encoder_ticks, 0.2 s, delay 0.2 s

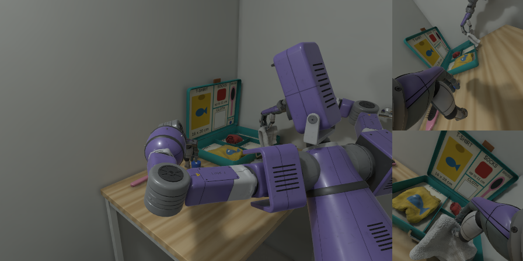R joints 145 42 -95 89 89 -55 20, 657 -116 151, 11 6 -99, 86 50 13, 6, tips 17 39 123, 22 59 125, 4 59 125, -12 54 122. L joints 101 112 -51 124 122 -54 -22, 402 349 133, 11 -8 -99, -82 56 -14, 51, tips 15 -14 125, 21 -80 125, 4 -80 125, -13 -80 121. Torso joints 245. Base. Camera -473 538 581, 92 -22 -33, -24 -97 -2
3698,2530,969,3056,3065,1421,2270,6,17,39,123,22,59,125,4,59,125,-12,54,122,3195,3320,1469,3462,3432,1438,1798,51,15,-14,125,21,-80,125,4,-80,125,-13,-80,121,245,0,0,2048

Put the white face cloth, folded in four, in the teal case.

3664,2470,962,2967,3070,1440,2236,0,18,55,117,21,46,121,4,53,122,-12,54,122,3195,3320,1467,3462,3432,1440,1798,51,15,-14,125,21,-80,125,4,-80,125,-13,-80,121,246,0,0,2048
